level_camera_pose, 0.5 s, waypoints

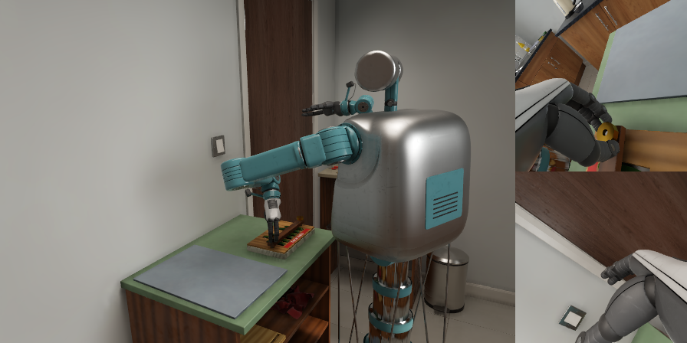R 208 108 1525, -98 3 -17, -16 23 96, 96, tips 15 -12 123, 21 106 124, 4 106 125. L 32 543 1240, 0 100 -1, -15 1 99, 23, tips 15 -27 124, 24 -66 125, 6 -65 125. Base. Camera 615, -1 23 97, 100 4 0
R552527631402503483484523596096t500500500i500500500m500500500 L508636560500600499485501599023t500500500i500500500m500500500 B500500500

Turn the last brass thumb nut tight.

L508636560501600500455500589031t500504500i500495500m500496500
